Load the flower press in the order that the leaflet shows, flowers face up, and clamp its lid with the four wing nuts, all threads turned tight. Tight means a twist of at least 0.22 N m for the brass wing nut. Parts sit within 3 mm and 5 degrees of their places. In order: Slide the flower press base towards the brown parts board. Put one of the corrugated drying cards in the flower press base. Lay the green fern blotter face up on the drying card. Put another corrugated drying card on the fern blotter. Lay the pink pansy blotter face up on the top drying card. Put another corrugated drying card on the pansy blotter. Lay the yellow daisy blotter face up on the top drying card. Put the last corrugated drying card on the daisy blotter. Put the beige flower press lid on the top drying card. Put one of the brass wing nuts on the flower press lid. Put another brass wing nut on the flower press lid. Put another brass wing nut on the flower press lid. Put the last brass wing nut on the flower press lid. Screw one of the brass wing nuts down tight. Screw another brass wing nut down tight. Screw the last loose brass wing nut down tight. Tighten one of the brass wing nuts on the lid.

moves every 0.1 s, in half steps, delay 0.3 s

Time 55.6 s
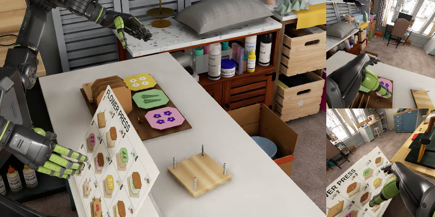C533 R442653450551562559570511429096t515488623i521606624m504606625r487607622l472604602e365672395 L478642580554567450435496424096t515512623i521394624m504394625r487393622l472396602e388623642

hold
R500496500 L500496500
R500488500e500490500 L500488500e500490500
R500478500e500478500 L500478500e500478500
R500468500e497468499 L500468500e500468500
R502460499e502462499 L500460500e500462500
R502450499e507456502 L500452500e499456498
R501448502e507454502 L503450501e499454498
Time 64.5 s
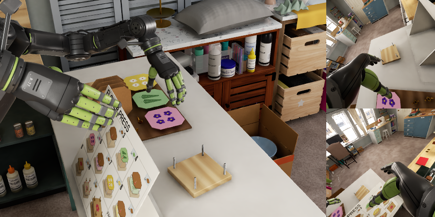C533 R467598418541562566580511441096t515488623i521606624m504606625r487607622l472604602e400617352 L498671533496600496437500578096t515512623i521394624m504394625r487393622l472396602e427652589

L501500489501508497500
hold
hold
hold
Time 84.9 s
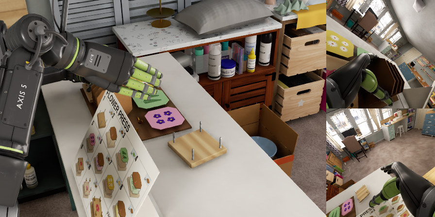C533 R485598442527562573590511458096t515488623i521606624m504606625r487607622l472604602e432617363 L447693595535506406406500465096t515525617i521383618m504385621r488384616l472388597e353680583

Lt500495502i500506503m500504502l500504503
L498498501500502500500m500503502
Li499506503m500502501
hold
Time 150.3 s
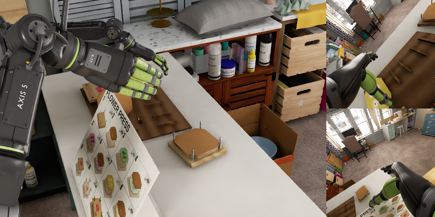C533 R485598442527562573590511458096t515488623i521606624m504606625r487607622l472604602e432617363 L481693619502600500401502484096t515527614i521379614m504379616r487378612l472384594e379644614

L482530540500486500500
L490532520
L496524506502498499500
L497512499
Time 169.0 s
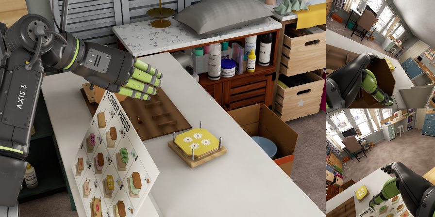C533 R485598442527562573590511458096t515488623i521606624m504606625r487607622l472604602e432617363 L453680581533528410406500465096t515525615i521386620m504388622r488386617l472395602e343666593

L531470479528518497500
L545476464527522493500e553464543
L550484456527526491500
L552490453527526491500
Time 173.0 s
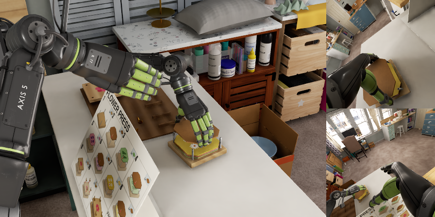C533 R485598441527562573590511458096t515488623i521606624m504606625r487607622l472604602e432617363 L519698522500600500450501586096t515525615i521386620m504388622r488386617l472395602e438654568

L499528503
L498532501499500496500
L498528501
L497522503
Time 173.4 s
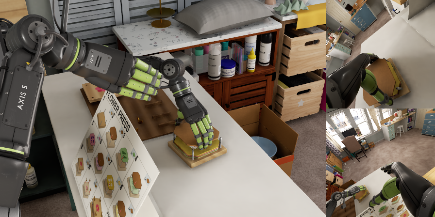C533 R485598441527562573590511458096t515488623i521606624m504606625r487607622l472604602e432617363 L519704522504600500449502586096t515525615i521386620m504388622r488386617l472395602e436656568

L496512501
L496508501
hold
hold
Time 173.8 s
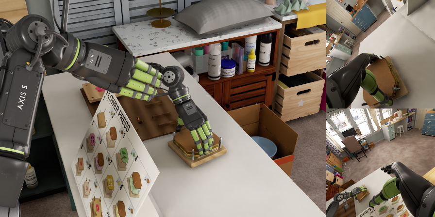C533 R485598441527562573590511458096t515488623i521606624m504606625r487607622l472604602e432617363 L519708522505600499449503586096t515525615i521386620m504388622r488386617l472395602e436658567

hold
L499500503t499500500i500503501
L499502504t501500500i500500501m500501500
Lt499502499i500498499m500498499r500498498l500498499
L497500503t499504497i500496497m500495497r500496497l500495497
Li500495496r500495497
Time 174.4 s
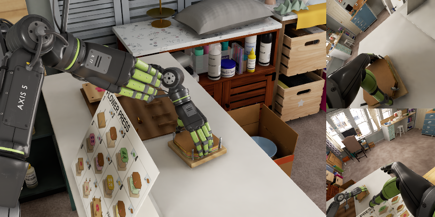C533 R485598441527562573590511458096t515488623i521606624m504606625r487607622l472604602e432617363 L520709522504600499449503586096t515525615i521386620m504388622r488386617l472395602e436658567

Lt500503498i500497498m500497498
Lt501498501i500497497m500495496r500496498l500495496
Lr500497498
Li500499499l500495496
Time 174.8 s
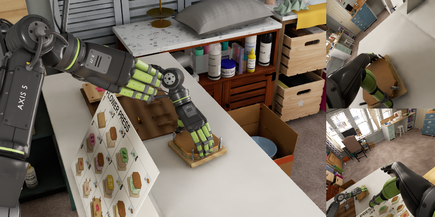C533 R485598441527562573590511458096t515488623i521606624m504606625r487607622l472604602e432617363 L520709522504600500449503586096t514529612i521381616m504383619r488382614l472391599e436659567

Ll500496496
Ll499496496
L498494501l499496497
L498486501
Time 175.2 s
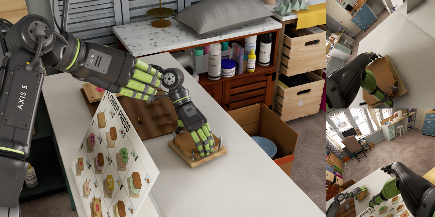C533 R485598441527562573590511458096t515488623i521606624m504606625r487607622l472604602e432617363 L520709522505600500449503586096t515526614i521379615m504379616r487379612l472386595e436659567

L498470501e506486511
L498452501
L497438499
L497434499
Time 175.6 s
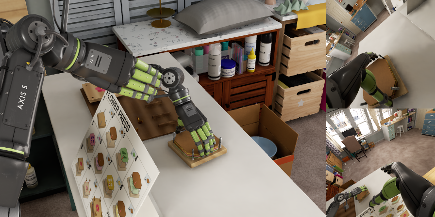C533 R485598441527562573590511458096t515488623i521606624m504606625r487607622l472604602e432617363 L520707522505600500449503586096t514527614i521379615m504379616r487378612l471383592e436657568

L498440501500498500500
L498456501
L498472501
hold
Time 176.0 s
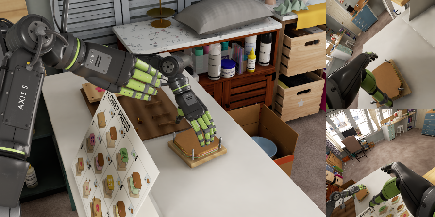C533 R485598441527562573590511458096t515488623i521606624m504606625r487607622l472604602e432617363 L520693522505600500448503586096t514527614i521379615m504379616r487378612l471382592e437653571

hold
hold
B500501502
B501505509
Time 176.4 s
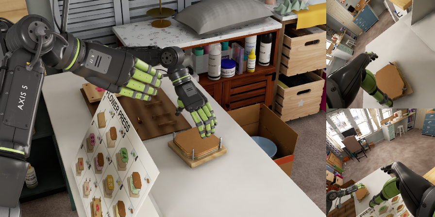C533 R485598441527562573590511458096t515488623i521606624m504606625r487607622l472604602e432617363 L520690522505600500448503585096t514527614i521379615m504379616r487378612l471382592e438652572

B502511520
B503517533
B503523545
B504529554
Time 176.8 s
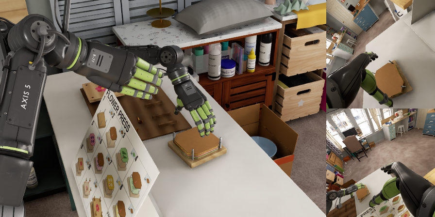C533 R487598448524562575592511462096t515488623i521606624m504606625r487607622l472604602e436617367 L518690530505600500445502583096t514527614i521379615m504379616r487378612l471382592e435652576

B504533562
B504536569
B504539575
B505540577
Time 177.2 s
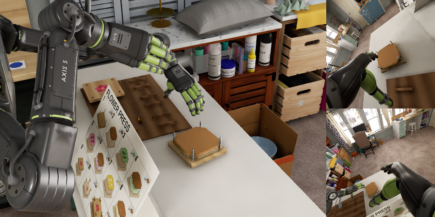C533 R490598477513562577596511475096t515488623i521606624m504606625r487607622l472604602e453617390 L509690562505600501433503575096t514527614i521379615m504379616r487378612l471382592e419652596

B505540578
B505540577
B504539573
B504536567
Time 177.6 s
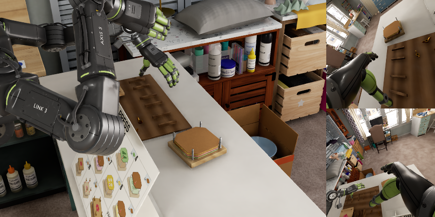C533 R487598520495563578599511498096t515488623i521606624m504606625r487607622l472604602e470617427 L486690608504600502418503557096t514527614i521379615m504379616r487378612l471382592e391652621

B504531560
B504527552
B503522542
B502516530
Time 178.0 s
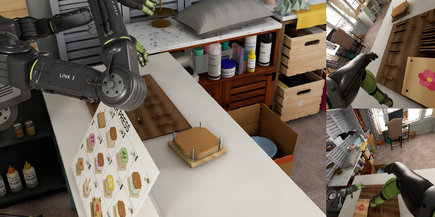C533 R473598562478563575597511520096t515488623i521606624m504606625r487607622l472604602e478617463 L453690647504600502407503538096t514527614i521379615m504379616r487378612l471382592e361652637

L501496496 B501509517
hold
hold
hold
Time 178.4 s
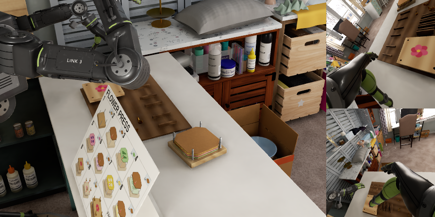C533 R467598576472563573596511528096t515488623i521606624m504606625r487607622l472604602e479617481 L440690659504600503405503530096t514527614i521379615m504379616r487378612l471382592e346652642

hold
hold
hold
hold
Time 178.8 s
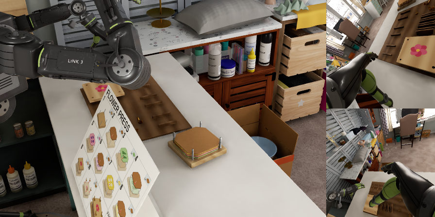C533 R468598574472562573596511528096t515488623i521606624m504606625r487607622l472604602e479617481 L441690658504600503405502530096t514527614i521379615m504379616r487378612l471382592e346652642

hold
hold
hold
hold
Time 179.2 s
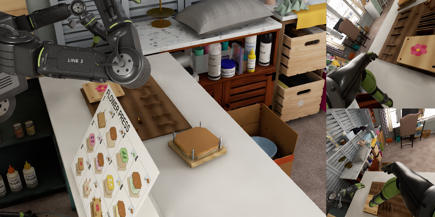C533 R467598575472562573596511528096t515488623i521606624m504606625r487607622l472604602e479617481 L441690658504600503405503530096t514527614i521379615m504379616r487378612l471382592e346652642

R495502504
R495508510498500501500
R496518520494502502500
R497530528493502504500e507500521
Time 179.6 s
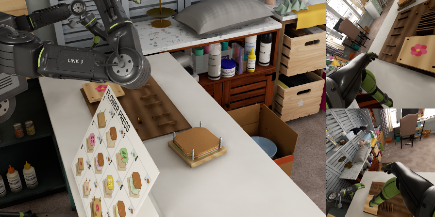C533 R467599575472562573596511528096t515488623i521606624m504606625r487607622l472604602e479617481 L441690658504600503405503530096t514527614i521379615m504379616r487378612l471382592e346652642

R493540536493502504500e506500519
R491550541491502503500e508502525
R486560547489502504500e509502539
R483570550486502503500e510502541
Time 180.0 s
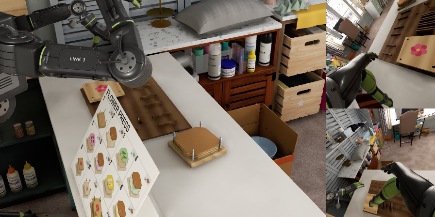C533 R467607582471565570595515526096t515488623i521606624m504606625r487607622l472604602e481618485 L441690658504600503405503530096t514527614i521379615m504379616r487378612l471382592e346652642

R479578551485502501500e509504545
R473586551485502499500e508502550
R467592547482500498500e507504557
R465594541482500496500e506502555
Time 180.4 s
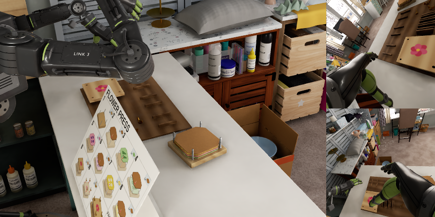C533 R464623593470572563595520523096t515488623i521606624m504606625r487607622l472604602e482618494 L441690658504600503405503530096t514527614i521379615m504379616r487378612l471382592e346652642

R463598536483500493500e502496556
R461598528484498491500e502494554
R462596519484496489500e499498553
R463594510485496488500e497498554
